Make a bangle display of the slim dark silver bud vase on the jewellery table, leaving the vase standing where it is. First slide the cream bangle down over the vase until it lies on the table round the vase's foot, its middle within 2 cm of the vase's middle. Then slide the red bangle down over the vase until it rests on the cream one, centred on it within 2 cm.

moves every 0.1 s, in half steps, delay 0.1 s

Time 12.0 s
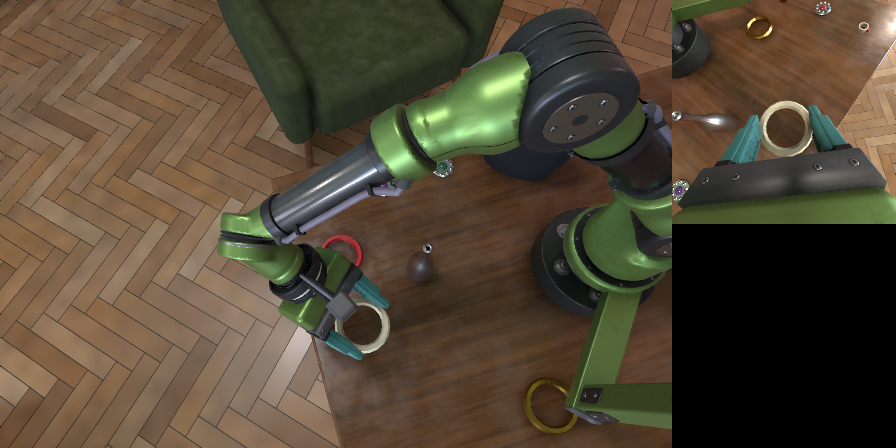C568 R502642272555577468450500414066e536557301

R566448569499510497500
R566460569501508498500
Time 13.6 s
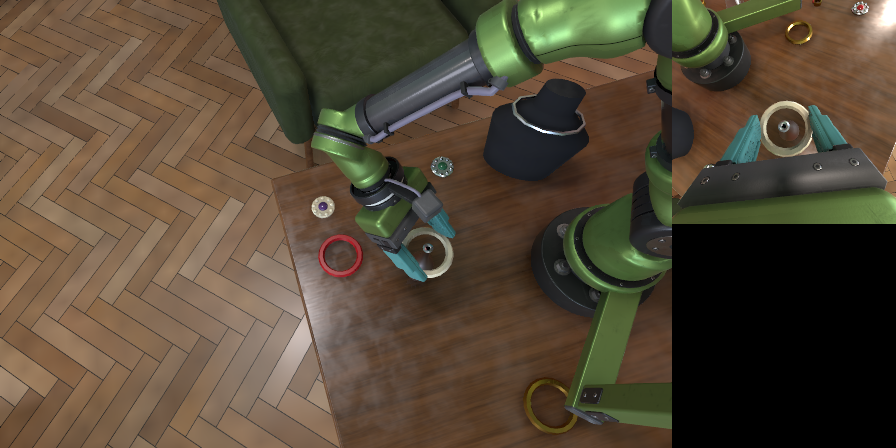C568 R524642295552576462441500419066e553546309

R500572500
R500570500
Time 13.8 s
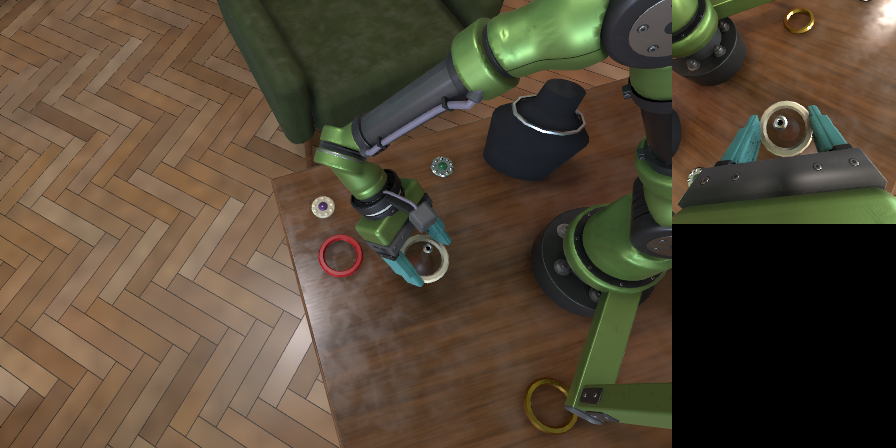C568 R524650295552576462441500419066e548549310

R499562502
R500552500
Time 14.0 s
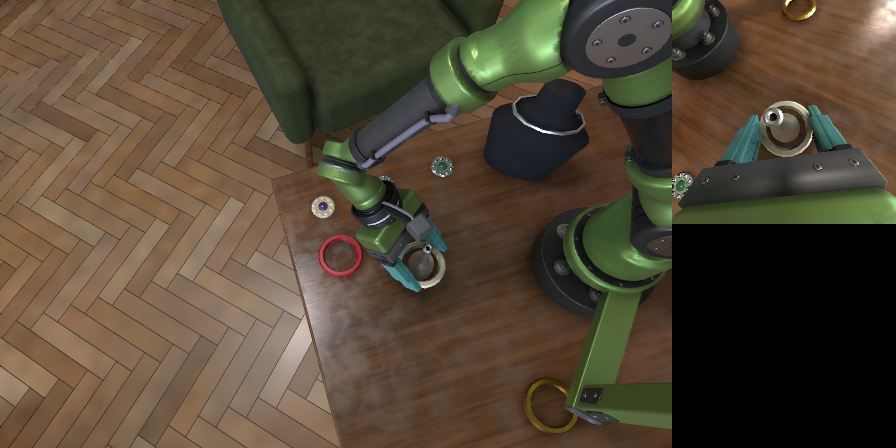C568 R524657295552576462441500419066e544552311

R498536499
R500524500
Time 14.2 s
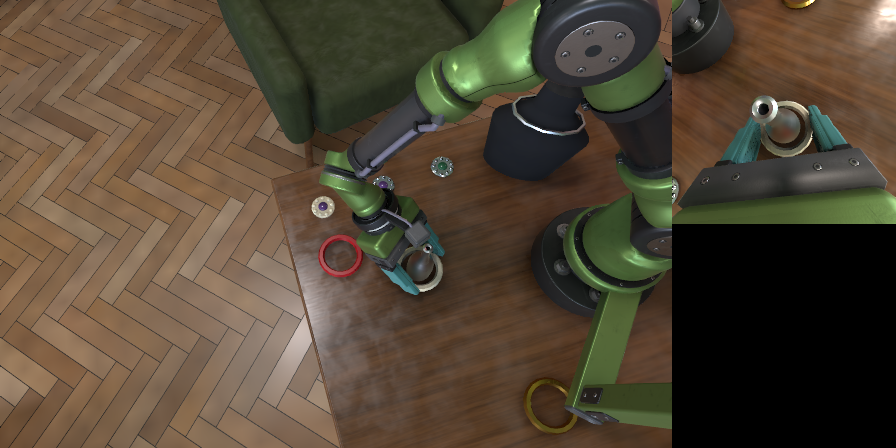C568 R524663295552576462441500419066e540555312

R499512502
hold
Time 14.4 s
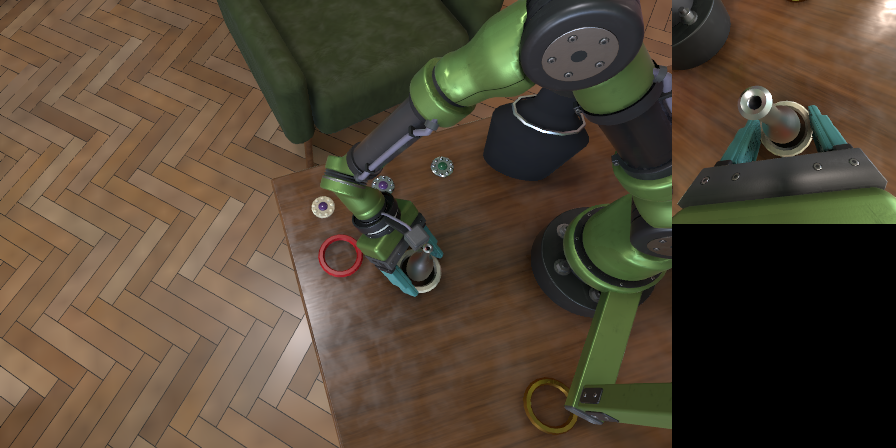C568 R524665295552577462441500419066e539556312

hold
hold
R500500500500500500528
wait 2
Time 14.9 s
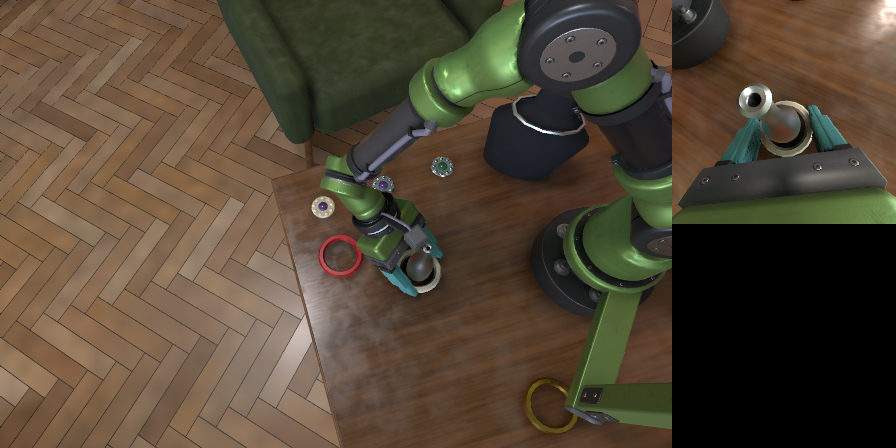C568 R524665295552577462441500419066e538557312

hold
hold
